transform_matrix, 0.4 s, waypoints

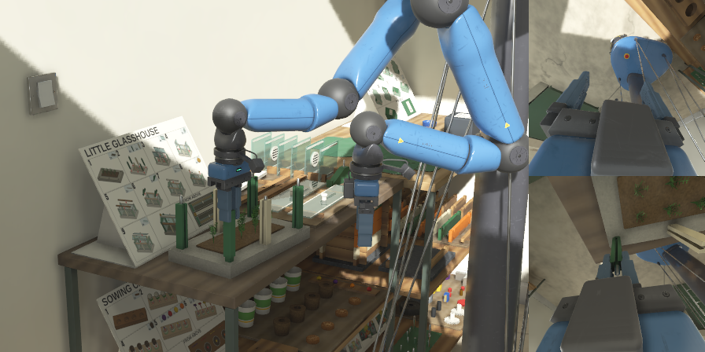R 506 184 142, 1 0 -100, -52 -85 0, 19. L 211 251 134, 0 0 -100, 0 -100 0, 94. Base. Camera 301 1918 734, 7 -96 -28, -100 -7 1
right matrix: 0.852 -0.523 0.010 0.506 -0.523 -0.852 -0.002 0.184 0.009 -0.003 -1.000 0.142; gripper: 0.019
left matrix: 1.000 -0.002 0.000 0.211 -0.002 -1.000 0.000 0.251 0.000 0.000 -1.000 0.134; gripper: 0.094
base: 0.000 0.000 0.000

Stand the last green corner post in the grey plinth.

right matrix: 0.857 -0.516 0.014 0.506 -0.516 -0.857 -0.003 0.184 0.014 -0.004 -1.000 0.133; gripper: 0.000
left matrix: 1.000 0.000 -0.001 0.211 0.000 -1.000 0.000 0.251 -0.001 0.000 -1.000 0.134
